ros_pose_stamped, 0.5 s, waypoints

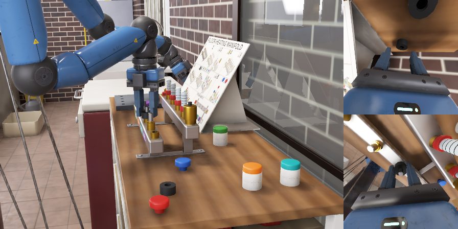R 372 -38 991, 0 0 -100, 83 -56 0, 32. L 637 487 948, 54 -20 -82, 34 94 0, 52. Base. Camera 246 -1114 1261, 17 95 -25, 98 -19 -2
right_pose: {position: {x: 0.3723, y: -0.0380, z: 0.9913}, orientation: {x: 0.883, y: 0.469, z: -0.001, w: 0.001}}
right_gripper: {position: 0.0321}
left_pose: {position: {x: 0.6368, y: 0.4865, z: 0.9476}, orientation: {x: 0.166, y: 0.939, z: -0.054, w: 0.297}}
left_gripper: {position: 0.0524}
base: {forward: 0.0000, left: 0.0000, turn_left: 0.000}

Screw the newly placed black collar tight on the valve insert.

right_pose: {position: {x: 0.3721, y: -0.0374, z: 0.9917}, orientation: {x: 0.806, y: 0.592, z: -0.001, w: 0.000}}
right_gripper: {position: 0.0470}
left_pose: {position: {x: 0.6370, y: 0.4866, z: 0.9475}, orientation: {x: 0.166, y: 0.939, z: -0.054, w: 0.297}}
base: {forward: 0.0002, left: 0.0001, turn_left: 0.000}
